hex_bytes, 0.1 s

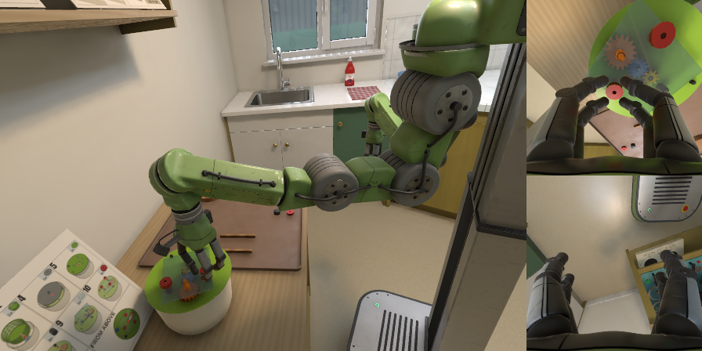R 423 612 1130, 0 100 0, -46 0 -89, 126, tips 18 -74 147, 18 74 147, -18 74 147, -18 -74 147. L -192 485 458, 0 100 0, -78 0 62, 15, tips 18 15 146, 18 -16 147, -18 -16 146, -18 16 147. Base. Camera 647, -6 49 87, 99 12 0

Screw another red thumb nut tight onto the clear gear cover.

8008008008008008000008008008008008008008008008008008008008008008007FE802538E1C800800800800800800800800800800800800800800800
